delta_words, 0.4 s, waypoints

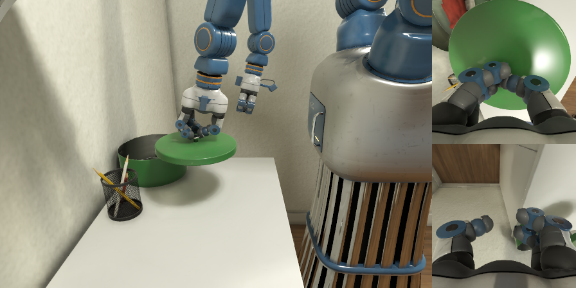R 82 288 987, -27 95 -15, -5 -17 -98, 30, tips 0 -27 108, 15 26 110, -16 26 110. L -51 258 692, -22 98 1, 97 22 -8, 0, tips 0 5 108, 18 -1 108, -17 -21 112. Camera 424, -2 39 92, 100 4 0

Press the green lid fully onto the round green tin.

R right 0 open 1t500501500i500500500m500499500 L left 34 down 3 away 66 tipaway 0t498493494i498506494m507518486
